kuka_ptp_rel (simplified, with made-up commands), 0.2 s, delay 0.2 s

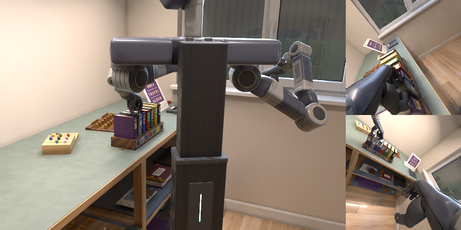R joints 99 63 -43 107 99 -104 -37, 323 -416 290, 14 0 -99, 78 62 11, 50, tips 15 14 124, 21 79 125, 4 79 125, -13 80 122, -27 82 109. L joints -43 96 105 113 -54 -89 -101, 450 172 156, -6 -13 -99, -88 48 -1, 15, tips 17 -26 106, 17 -68 108, 6 -43 74, -10 -40 66, -21 -39 60. Torso joints 632. Base. Camera -1059 224 590, 95 -14 -28, -14 -99 2

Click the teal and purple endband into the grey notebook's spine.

R: GRIP(49.9)
L: PTP_REL {A1 0.26, A2 -0.09, A3 -0.02, A4 0.09, A5 0.00, A6 -0.27, A7 -0.26}
L: GRIP(14.5)
